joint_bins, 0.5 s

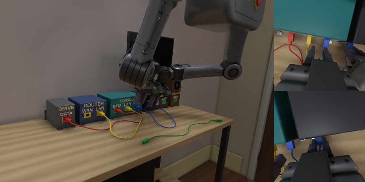R joints 5 21 -45 99 -12 -74 59, 412 -93 54, 35 -1 -94, 0 -100 1, 22. L joints 7 18 -53 104 0 -81 55, 392 36 90, 35 0 -94, -1 -100 0, 31. Torso joints 656. Base. Camera -369 741 347, 73 -66 -19, -66 -75 6

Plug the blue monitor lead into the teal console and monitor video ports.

128 128 128 128 128 128 128 102 128 128 128 128 128 128 128 64 128 128 128 128
